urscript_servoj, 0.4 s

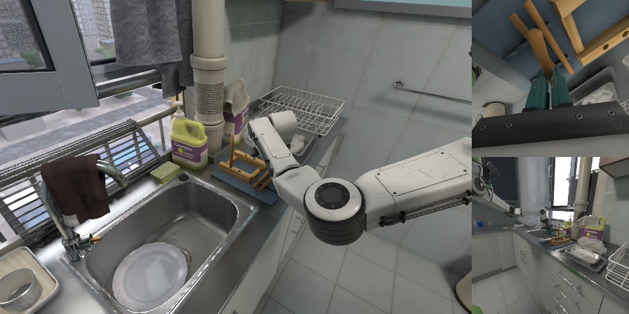R joints -45 66 89 93 -74 -73 71, 824 -124 263, 11 -33 -94, 87 -42 25, 11. Torso joints 468. Base. Camera 617 566 780, 39 -73 -57, -86 -50 6
servoj([-0.7778, 1.1506, 1.5539, 1.6172, -1.2968, -1.2812, 1.2451])
rq_move(226)
set_torso([0.468])
set_base([0.000, 0.000, 0.0000])

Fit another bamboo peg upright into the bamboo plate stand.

servoj([-0.7019, 1.3124, 1.6260, 1.7791, -1.0153, -1.2828, 1.3259])
rq_move(255)
set_base([0.000, 0.000, -0.0003])
